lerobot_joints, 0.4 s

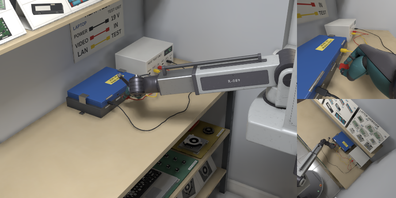R joints -21 78 124 -54 -68 143, 740 100 71, 65 -1 -76, -1 -100 0, 1, tips 16 31 122, 16 60 122, 7 33 70, -8 29 64, -17 31 57. Torso joints 692. Base. Camera -300 1497 1074, 47 -72 -51, -84 -54 -2
{"j1.pos": -21.0, "j2.pos": 77.7, "j3.pos": 124.4, "j4.pos": -54.2, "j5.pos": -67.5, "j6.pos": 142.9, "grip.pos": 1, "thumb_x.pos": 15.8, "thumb_y.pos": 30.6, "thumb_z.pos": 122.2, "index_x.pos": 16.1, "index_y.pos": 59.8, "index_z.pos": 121.8, "middle_x.pos": 6.9, "middle_y.pos": 32.6, "middle_z.pos": 70.3, "ring_x.pos": -7.8, "ring_y.pos": 29.2, "ring_z.pos": 64.2, "little_x.pos": -17.4, "little_y.pos": 31.0, "little_z.pos": 56.7, "t1.pos": 692.4, "forward.pos": 0.0, "left.pos": 0.0, "turn_left.pos": 0.0}

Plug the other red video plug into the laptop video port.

{"j1.pos": -20.6, "j2.pos": 78.1, "j3.pos": 145.8, "j4.pos": -54.2, "j5.pos": -69.4, "j6.pos": 143.8, "grip.pos": 0, "thumb_x.pos": 20.9, "thumb_y.pos": 69.1, "thumb_z.pos": 101.2, "index_x.pos": 24.4, "index_y.pos": 21.9, "index_z.pos": 101.9, "middle_x.pos": 6.8, "middle_y.pos": 32.5, "middle_z.pos": 70.1, "ring_x.pos": -8.1, "ring_y.pos": 29.3, "ring_z.pos": 63.0, "little_x.pos": -16.8, "little_y.pos": 31.0, "little_z.pos": 57.2, "t1.pos": 692.4, "forward.pos": 0.0, "left.pos": 0.0, "turn_left.pos": 0.0}
